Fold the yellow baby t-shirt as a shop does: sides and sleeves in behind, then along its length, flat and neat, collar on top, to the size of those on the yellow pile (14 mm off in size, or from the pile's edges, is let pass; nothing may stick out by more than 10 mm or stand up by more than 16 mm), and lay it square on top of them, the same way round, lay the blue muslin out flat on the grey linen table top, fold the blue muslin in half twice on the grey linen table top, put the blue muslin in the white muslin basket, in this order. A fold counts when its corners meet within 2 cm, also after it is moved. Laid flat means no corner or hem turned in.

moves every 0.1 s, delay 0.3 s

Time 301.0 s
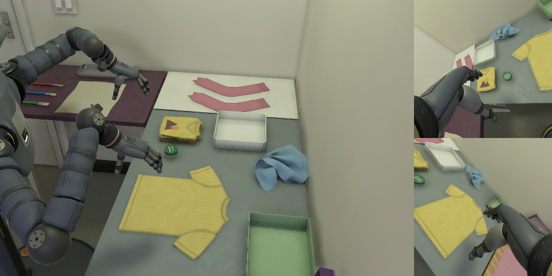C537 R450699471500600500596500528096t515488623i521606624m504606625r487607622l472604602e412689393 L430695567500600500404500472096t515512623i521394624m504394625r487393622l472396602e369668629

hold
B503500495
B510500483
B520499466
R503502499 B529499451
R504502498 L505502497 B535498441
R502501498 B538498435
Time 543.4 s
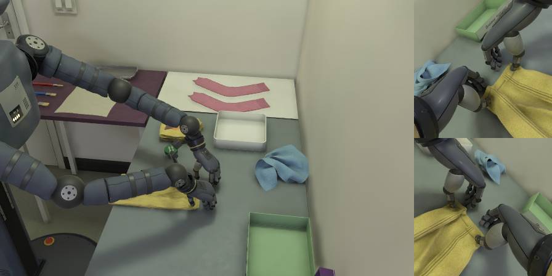C537 R494758493487598515594508533026t515526624i521567625m504567625r488568622l473569610e406699445 L497758515483598488416492553025t515474624i521433626m504434625r488433622l472430609e419696576

R498501499501500504500t500504500i500496500m500496500r500495500l500494500 L498501502501499504500t500496500m500504500r500505500l500506500
R498501499500500504500t500504500i500495500m500496500r500495500l500494500 L497502502500500504500t500496500i500504500m500504500r500505500l500506500
R498501499500500503500t500505500i500495500m500496500r500495500l500494500 L498502502500500504500t500496500i500504500m500504500r500504500l500506500
R498501499500500503500t500505500i500495500m500496501r500496500l500494500 L498502502501500504500t500495500i500504500m500504500r500504500l500506500
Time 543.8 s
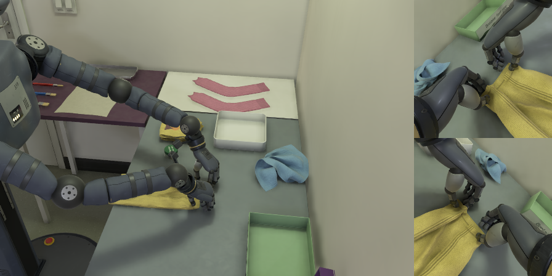C537 R494758493484597516594510533014t515532624i521562625m504561625r488561621l472561610e406699445 L497758516481597488415490552012t515468624i521442625m504440625r488439621l473438610e419696576

R498501498501500504500t500505500i500495500m500496501r500496500l500494499 L498502502501500503500t500495500i500504500m500504501r500504501l500506500
R498502499501500504500t500505500i500495500m500496500r500496500l500494499 L498502501500500503500t500495500i500504500m500504501r500504501l500506500
R498502499500500503500t499505500i500495500m500495500r500496500 L498502501500500504500t500495500i500504500m500504501r500504501
R498502500500500502500t499506499i500494499m500496500r500496500 L498503501t500494500i500505499m500505500r500505500
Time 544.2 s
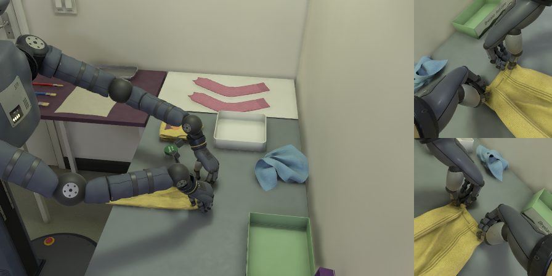C537 R493758493479596516593515533003t515538625i521556625m504555625r488554621l472554610e407698446 L496758516476596489416485553002t515463624i521447625m504445625r488446621l472446610e420695575

R499502500500500502500t500506499i500493498m500496500r500496500 L498503501500500502500t500492499i500506498m500505500
R499503500t500504499i500497499m500501500 Lt500494499i499504499m500501500
Rt501511496i499494498m500499499 Lt501486495i499508497m500502499
Rt502519492i499490496m500497498 Lt502478491i498513495m500504497
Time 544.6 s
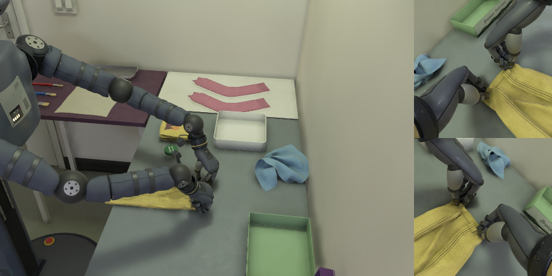C537 R492758492475595517592518533000t515542625i521551626m504550625r488549621l472549609e408696447 L495758517472595489417482553000t515461626i522448626m504451625r488452622l472451610e420695573

Rt503523490i499486495m500495498 Lt502474489i498515494m500505497
hold
hold
Rm501495498
hold
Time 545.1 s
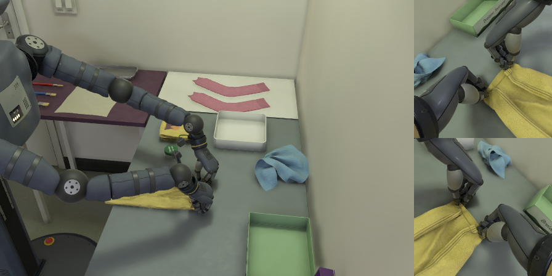C537 R492758492475595516592519534000t514545624i522550626m504549625r488547621l472549609e409696447 L495758517472595489417481553000t515457625i522448626m504454624r488454621l472451610e420695573

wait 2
R500501500 L500500501
R500499500 L500498501501500501500
R499495500501500501500 L500494500t503481492i499513495m500501499
R499491500t503515494i496490496 L500491499500500501500t502487495i499510496m501500500
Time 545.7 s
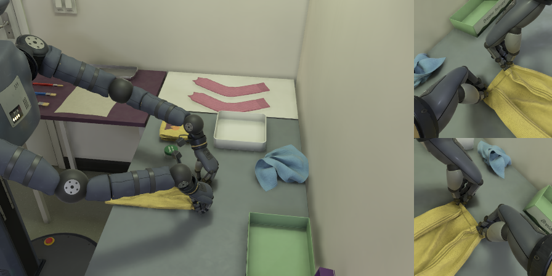C537 R492758492475595516592519533000t514546623i524549625m504549625r488547621l472549609e409696447 L495758517471595489417481553000t514457625i521449626m504455623r488453621l472451610e420695573

R499488500500500501500t502508497i496493497m500497498 L500489500t502490496i499509497m500499501
R499488500500500501500t502506498i497494498m500498499 L499488500t502489496
R499489500i498493497 L498489500i498508497
R499490499t503509497i499492497m501497499 L498490501500500501500
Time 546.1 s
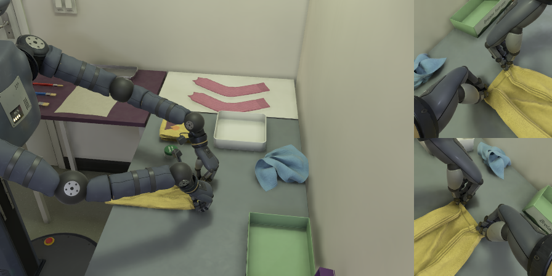C537 R491756492473595517592520534000t514548623i523550626m504549625r488547621l472549609e408696446 L495756517470595489417480552000t514457625i522449626m504454624r488453621l472451610e421694574

R498490499t503511496i499491497m501496498 L498490501
R498490499t503514495i499490496 L498490500
R498492500t502497501i499501500m500501500r500504500l500503500 L498492500
R498495500l501504500 L499495501
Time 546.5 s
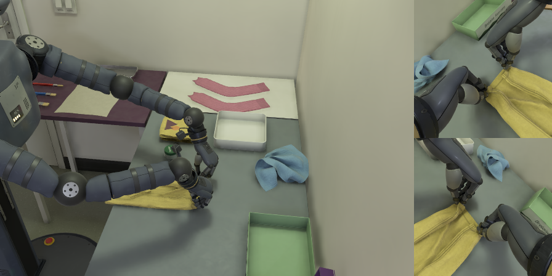C537 R491751492473595517592520534000t513546624i522550625m504549626r488547621l472549609e409696444 L494751517469595489417479552000t514458624i521449626m504453625r488453621l472451610e421693576

R499498500t501501499i498496498m500499499
Rt502507497i499493497 L500499500
Rt502504498i499494498
Rt501500500i500497499m499500500
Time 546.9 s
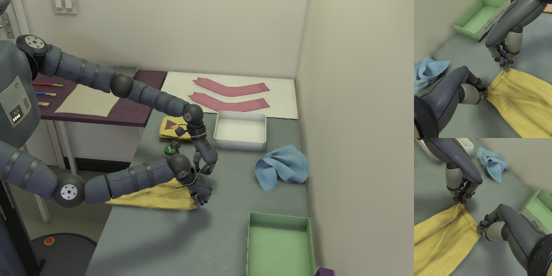C537 R490748492473595517592520534000t514545624i522553626m504550626r488550621l473552609e408696442 L493748517469595489418479553000t514458624i521449626m504453625r488453621l472451610e421692578

Rt501500500
Rt501500500i500497499
hold
hold
Rt501500499i500498499
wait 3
Rt500501500 L501502500500500499500
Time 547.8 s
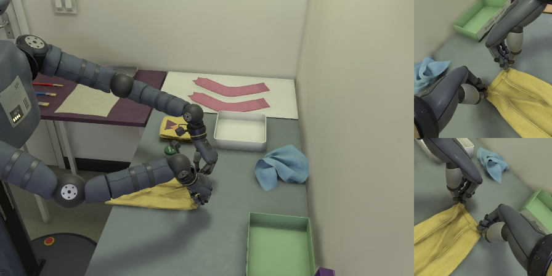C537 R490748492473595517592520534000t514545623i522552626m503550625r488551621l473553609e408696442 L493748517469595489418479553000t514458624i521449626m504453625r488453621l472451610e421692578

L502505499
L502507499500500498500
L503509498
L503510498500500498500
Rt500500499 L502510498500500497500
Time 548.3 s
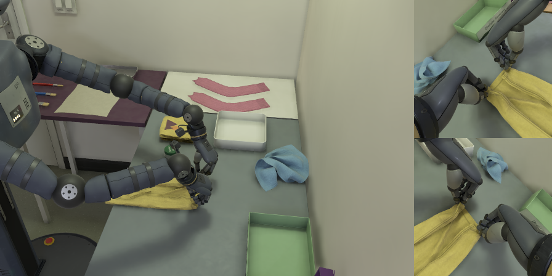C537 R490748492473595517592520534000t514545623i523552626m503550625r488551621l473553609e408696442 L494749517470595489417480553000t514458624i521449626m504453625r488453621l472451610e421692577

L501510499500500496500
L500510499500500496500
Ri500499500 L500508500500500497500
L500506500499500498500
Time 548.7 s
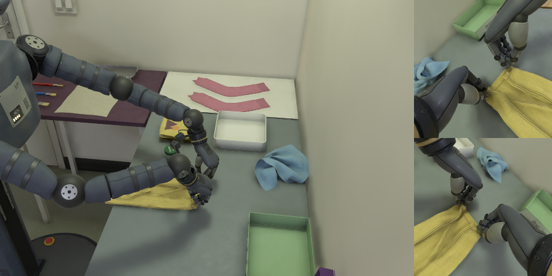C537 R490748492473595517592520534000t514545623i523552626m503550625r488551621l473553609e408696442 L495753517473596489417483553000t514458624i521449626m504453625r488453621l472451610e421694576

hold
L500501500
hold
hold
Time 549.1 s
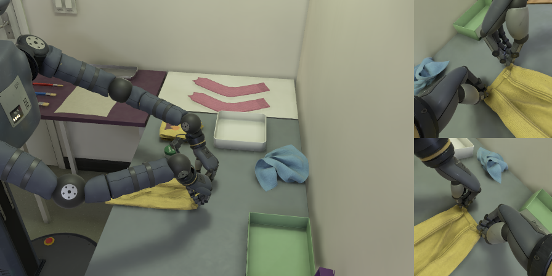C537 R490748492473595517592520534000t514545622i523552626m503550625r488551621l473553609e408696442 L496757516478597489416487553000t514458624i521449626m504453625r488453621l472451610e419696576

L501500499
Lt502494498i500503499m500497500r499496501l499496500
Ri499498500 L501499499t502505500i500494500m499488502r499489501l499490500
L501499499t501512500i500487501m499485501r500485501l500485500
L501499499t502513500i499487500m500488500r501490500
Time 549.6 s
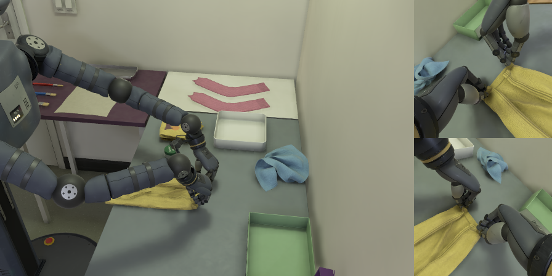C537 R490748492473595517592520534000t514545622i523552626m503550625r488551621l473553609e408696442 L496757516478597488416487553000t514458624i521449626m504452625r488453621l472451610e419696576

Rt500501500 L501500500i500490499m501493499r501492499
L502500500t500504500i500497499l501496500
hold
L500499499
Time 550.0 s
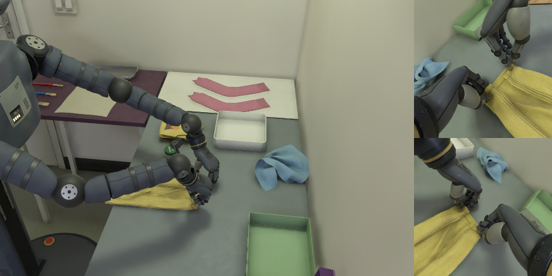C537 R490748492473595517592520534000t514544622i522552626m503550625r488551621l473553609e408696442 L496757516478597488416487553016t515469624i521437626m503438625r488439622l472436610e419696575

Rm501500500
L500500500
hold
hold
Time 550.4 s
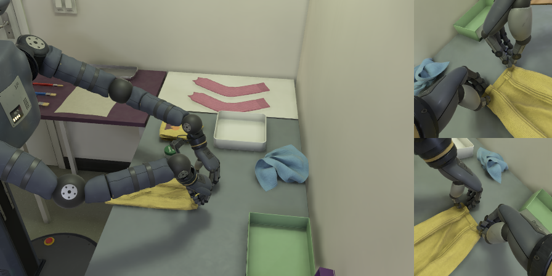C537 R490748492473595517592520534000t514544622i522552626m503550625r488551621l473553609e408696442 L497757516478597488416487553020t515471624i521436625m504436625r488435621l473434610e420695574

Rt500499500i500500499m500501500r500501501l499501501 L500499500t500506500i500494500m500494500r500494500l500494500
R500499499t499487502i502514503m499513502r499511502l497511503 L500498500t500514500i500486500m500486500r500485500l500487500
R499499499500500499500t499469502i502531503m499525502r499523502l497525503 L500496500t500521500i500479500m500480500r500478500l499478499
R499498499t500462501i500538500m500533500r500532500l500531500 L499495500500500499500t500518500i500482500m500482500l500485500
R498498499500500499500i499522497m501523498l503524497 L499495501r500490500
R497498500t501486499i498508497m501515498r501512499l503514497 L499495502l501499500
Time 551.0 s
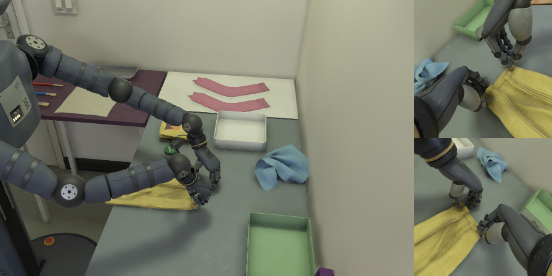C537 R490748492473595517592521534000t514542623i523555627m504553626r487554622l471556610e408696442 L497757516478597488416487553032t515477625i521429625m504429625r488429621l473427610e420695574

R496498500499500498500i499504497r500507499 L500493501l500498499
R495497499i499503498 L500492500500500499500
R494497498500500498500t501500500 L499490501
R493496499500500497500 L498490501
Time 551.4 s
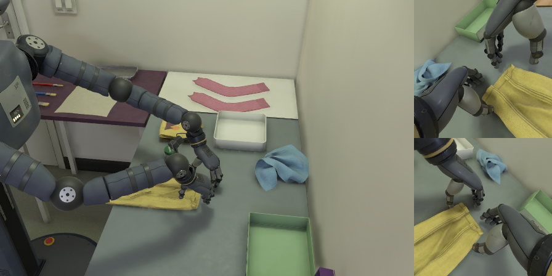C537 R489747492474595517592519534066t514505624i523586627m504585625r487585622l472587610e407697440 L497754516479597488416488553067t515494625i521412625m504412625r488412622l473412610e420695576

R490495500500500497500t501501501i499499500 L494489502500500499500
R487494500500500498500 L489488503500500498500
R484495500499500498500t500501500 L482488504e493500523
R482494501499500497500 L477488505500499499500e491500527
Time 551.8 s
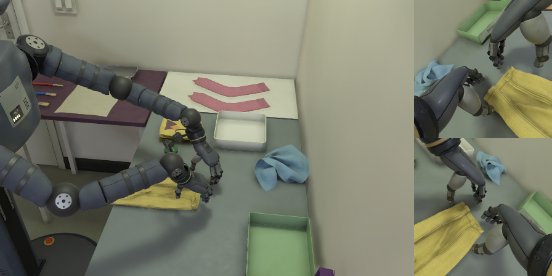C537 R487746491478596516593516533070t515504624i522589625m504588625r487589622l472591609e405700437 L497750516480597488416489553068t515495625i521412625m504412625r488411622l473413610e420694578

R479495501500501498500 L472489505500499498500
R478495501500501498500 L470490505
R477496502500500498500 L469493504500500499500
R475498503500500498500 L469496504
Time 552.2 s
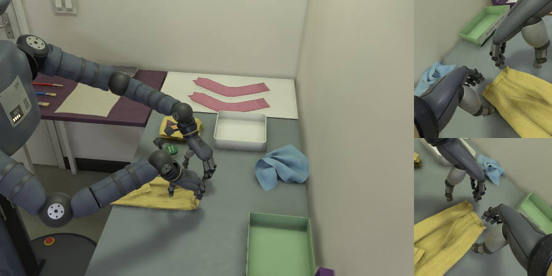C537 R480743491482597516594512533068t515505624i521588626m504588625r487589622l472591609e400704431 L489745518483598488415491552068t515495625i521412625m504412625r488411622l473413610e416695588

R472500503499501499500e486508488 L467499504500499500500
R469501503e485507488 L464501504
R464501505499501500500e483510489 L460502504501499500500
R459502506 L457502504
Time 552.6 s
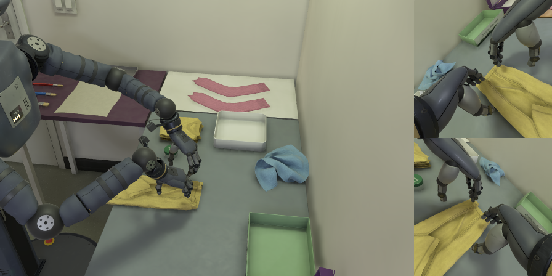C537 R470742492486598516594508532068t515505624i521588626m504588625r487589622l472591609e394709425 L476742520485598488415493552068t515495625i521412625m504412625r488411622l473413610e410696599

R457503505499501500500 L455503505501499501500
R456503505 L454503505
R457504506499501501500 L455504504501499501500
R460504506 L458504504
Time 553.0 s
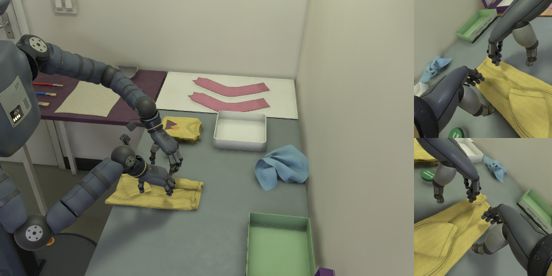C537 R454742494487598514595508530068t515505624i521588626m504588625r487589622l472591609e386713420 L458743522486598489414493550068t515495625i521412625m504412625r488411622l473413610e402698608

R464505505499500500500 L463505503501500500500
R468505504499501500500 L468506503501499500500e488500509
R475505503499501500500 L475506502501499501500e491500506
R482507502 L482507502
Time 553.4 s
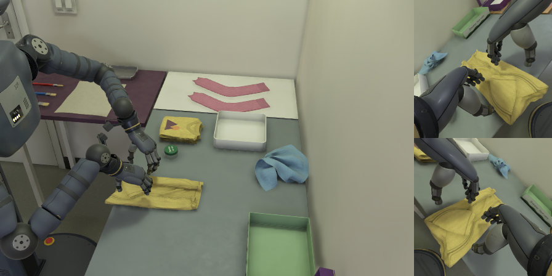C537 R436744496487598514595509529068t515505624i521588626m504588625r487589622l472591609e377718417 L439744524486598490413492548068t515495625i521412625m504412625r488411622l473413610e393700615

R488511501499500501500 L487511501
R491514501 L491514501
R494515501500500500500 L494514501
R497514500 L496513501
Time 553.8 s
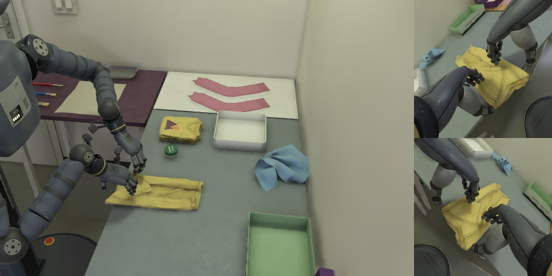C537 R424746497488598512596508527068t515505624i521588626m504588625r487589622l472591609e370721416 L427747525485599491412491547068t515495625i521412625m504412625r488411622l473413610e388701618

R499511500 L499511500
R500508500 L500508500
R500506500 L500506500
R500504500 L500505500
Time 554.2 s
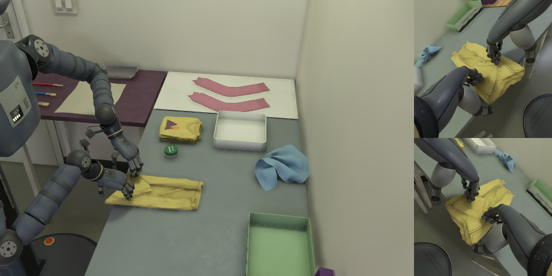C537 R421753498487598512596509527068t515505624i521588626m504588625r487589622l472591609e366722416 L424753525485598491412491547068t515495625i521412625m504412625r488411622l473413610e385702618

R500503500 L500503500
R500502500 L500502500
R500502500 L500502500
hold
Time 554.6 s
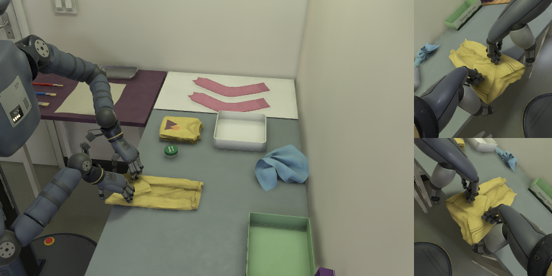C537 R421756498487598512596509527068t515505624i521588626m504588625r487589622l472591609e365723416 L424756525485598491412491547068t515495625i521412625m504412625r488411622l473413610e384703618

L500501500
hold
hold
Lm500500501
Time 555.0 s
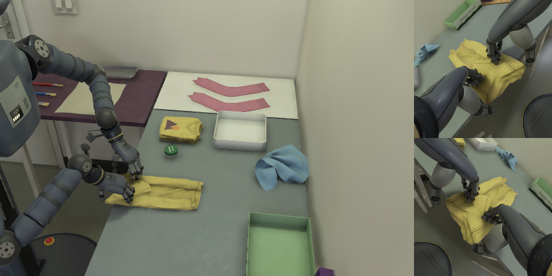C537 R421756498487598512596509527068t515505624i521588626m504588625r487589622l472591609e365723416 L424757525485599491412491548068t515495625i521412625m504412625r488411622l473413610e384704618

R499501500
hold
R500501500
R499501501 L499501500r499499500
R497501501 L497500500
R495501501 L495500501
R494501500 L494501501
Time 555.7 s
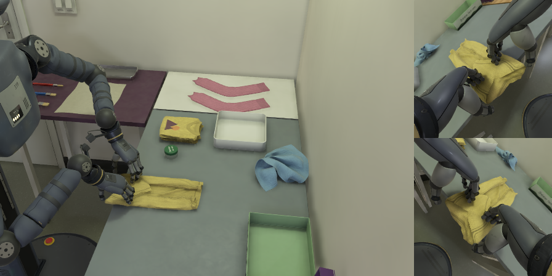C537 R421757498488598512596509527068t515505624i521588626m504589625r487589622l472591609e365723416 L424756525486599491412492547068t515495625i521412625m504412626r488411622l473413610e384704618

R495501500 L495501501
R495501500r501500500 L495500500r501501500
R495501501m500499500 L495501500m500501500
R495502501 L495501501
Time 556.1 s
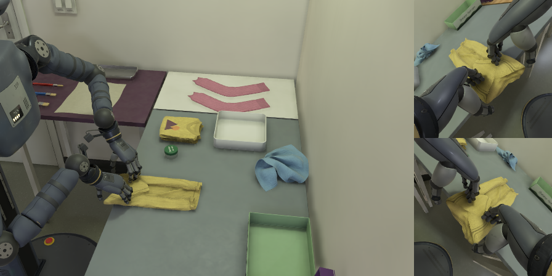C537 R419757498488598512596509527068t515505624i521588626m504589625r487589622l472591609e364723415 L422756525486599491412491547068t515495625i521412625m504411626r487411622l473413610e383704619

R494501501 L495500501m500501499
R494501500 L495500501
R496501500 L496500500
Ri501500499r499499499
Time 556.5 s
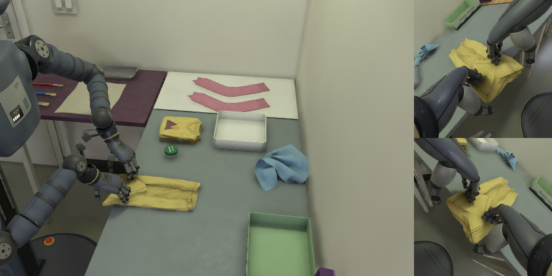C537 R417757498488599512596508527068t515505624i521588626m504588625r488589622l472591609e362724415 L420756526485599491412491547068t515495625i521412625m504412626r488411622l473413610e382704619

hold
Lm500500501
Rm500500501 Lm500499501
R500501500i499500501r500500501
hold
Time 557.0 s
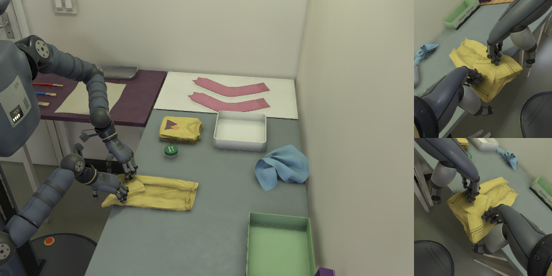C537 R415757498488599512596509527068t515505624i522588625m504588625r487588621l472591609e361724415 L419756526485599491412491547068t515495625i521412625m504412625r488411622l473413610e381704619

Rr500500501 L500501500
hold
Rt500496500i500504500m500504500r500505500l500504499 L500500500t500504500i500496500m500495500r500496500l499493498
R499499500i500505500m500505500r500506500 L499497500
R499496499500500500500i500505499m500505500 L499495500500499499500m500495500
R499493499501501499500m500504500 L498494501499499498500l500497499
R498492499501501498500i501500500m500501500r500499500 L496494501498499497500m500500499
R496495499501501495500i500499500m500499500 L496495500498499495500m500501500
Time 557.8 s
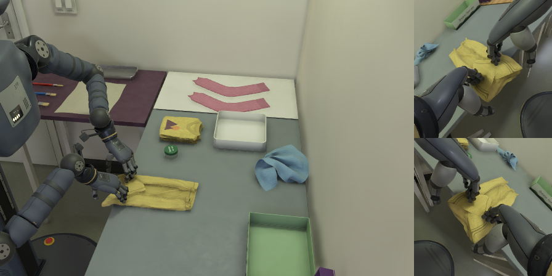C537 R415756498488599512596509527073t515503624i521591626m504591625r487592622l472593608e361724415 L418756526485598491412491547074t515498625i521409626m504408626r488408622l472409608e381704620

R495497500501501492500 L495498501498499493500
R494498500501501491500 L494499501498499491500
R494499500500501490500 L494499501497499490500
R493500500500502488500 L494499501497498489500
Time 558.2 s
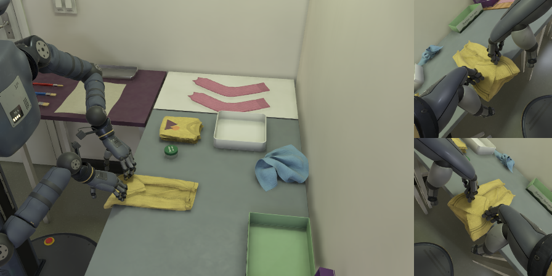C537 R415754498492599513596504526077t515502624i521593625m504594625r487593622l473593608e360724414 L417754526490599489411497546076t515499625i521408625m504407625r488408622l472406607e378703621

R493500501501502487500 L493500501497498488500
R492500501501501487500 L492501501496499488500
R492502501500500487500 L492502501496500488500
R492503501500501487500 L493503501497500487500
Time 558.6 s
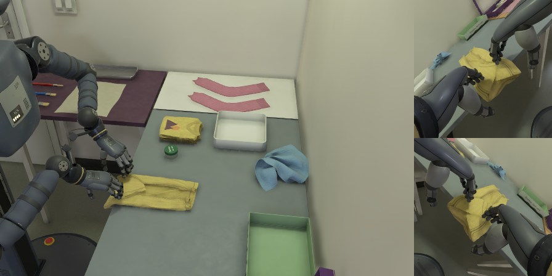C537 R412753498508599514596489524076t515501624i521592625m504593626r487593622l473593608e352725412 L416753526506599485411512544076t515499625i521408625m504407625r488408622l472406607e371704623

R492504502501501487500e481500497 L493504500497499487500
R493504502501500487500 L493504500497499488500
R494504501501500488500 L494504500497499488500e481503500
R495504500500501487500 L495504500496499487500e482503499
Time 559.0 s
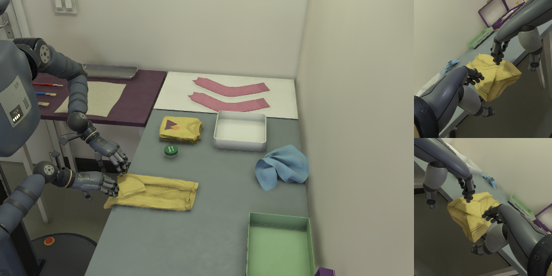C537 R410754498528595515593470523076t515501624i521592625m504593626r487593622l473593608e342726411 L413754526524595480415531542076t515499625i521408625m504407625r488407622l472406607e361705625

R495504501500501487500 L495505500496500487500
R496505501501500487500 L496505500497500487500
R497506501501500487500 L497505500497500488500
R497506500501500487500 L497506500497500488500
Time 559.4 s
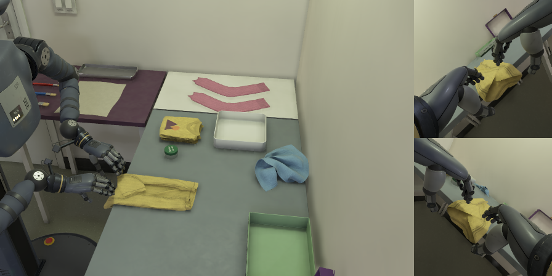C537 R408755499546588515585452521076t515501624i521592625m504593626r487593622l473593608e334725411 L411755526542587475422549539076t515499625i521408625m504407625r488407622l472406607e352707625

R497506500501500487500 L497506500497500487500
R497507500500500487500 L497507500496500487500
R498508501500500487500 L497508500496500488500
R498508501501500487500 L498508500497500488500
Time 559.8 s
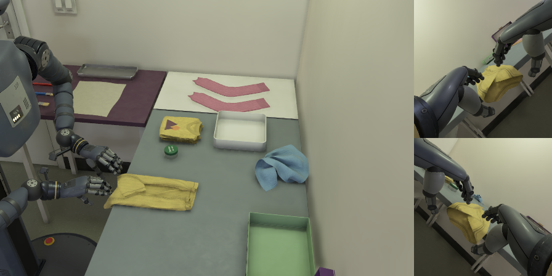C537 R407757499562577517574436520076t515501624i521592625m504593626r487593622l473593608e329725411 L410757526557577471432564536076t515499625i521408625m504407625r488407622l472406607e345709623

R500509501501500487500 L500509499497500487500
R505512501500500487500 L505512498497500487500
R511514500499500488500 L511514497498500488500
R516512500499500491500 L515512497499500491500
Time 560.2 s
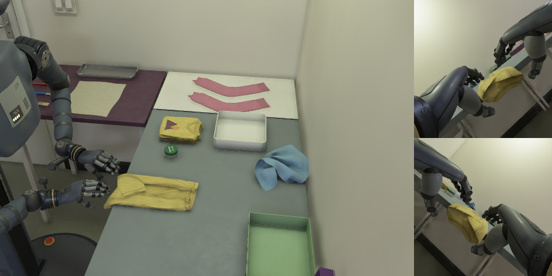C537 R406760500576562517559422520076t515501624i521592625m504593626r487593622l473593608e329726413 L409760526571563468446578532076t515499625i521408625m504407625r488407622l472406607e344712619

R519508499499500494500 L519508497500500494500
R519505498 L519504497500500497500
R518502498500501499500 L518502498
R515499498 L515500498
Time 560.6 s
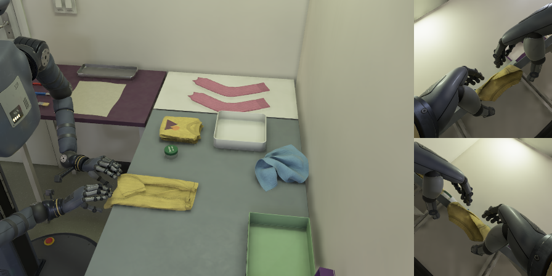C537 R410765500586548517545413520076t515501624i521592625m504593626r487593622l473593608e334729417 L413765525581548466461587529076t515499625i521408625m504407625r488407622l472406607e347718613

R511497499500500500500 L511497499
R507497499 L507496499
R505497499 L505496500
hold
